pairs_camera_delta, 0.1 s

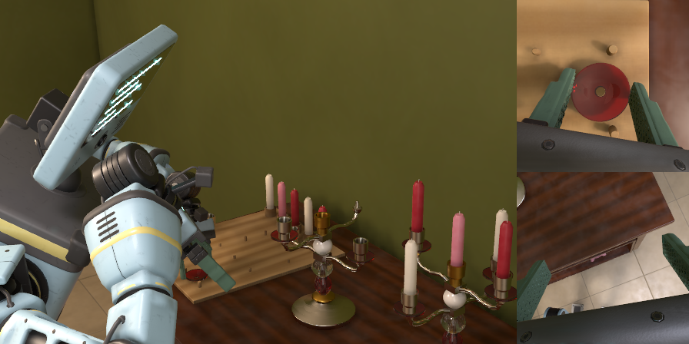R -68 142 1213, 57 67 48, 34 33 -88, 110. L -147 238 1869, 16 99 -5, -96 14 -24, 53. Base. Camera 928, -4 -93 -37

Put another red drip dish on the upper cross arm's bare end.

L: position x=+0 y=-3 z=-1 grip=-8 | base forward=+0 left=+0 turn_left=+0.0
